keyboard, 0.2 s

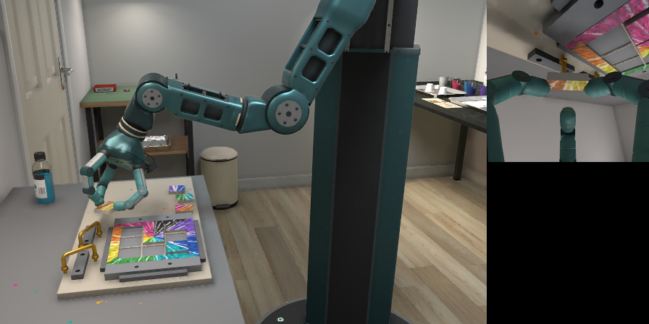R -275 368 832, -28 77 -57, 50 -39 -77, 37, tips 0 -30 137, 25 14 137, -18 11 135. Base. Camera 1150, 0 32 95, 100 1 0

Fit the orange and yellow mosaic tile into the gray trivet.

> d13 r3 s15 i2 e13 l1 x15 index -1 -1 0 middle 0 -1 0
